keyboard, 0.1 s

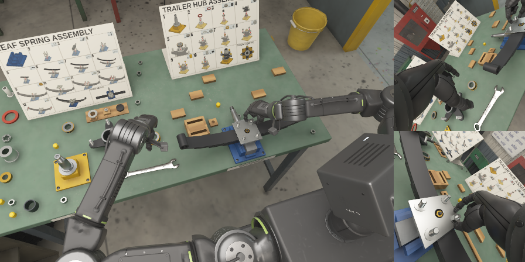R 228 878 531, -5 100 4, -75 -7 66, 9, tips 4 25 105, 21 55 106, 6 38 61, -8 35 55, -18 34 50. L -111 755 396, 0 100 0, -14 0 -99, 45, tips 13 0 104, 13 -79 106, 6 -37 62, -8 -34 55, -18 -33 50. Base. Camera 988, 3 88 48, 100 -3 0

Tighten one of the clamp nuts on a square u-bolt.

R> x9 thumb 2 2 0 index -1 -2 -1 L> x1
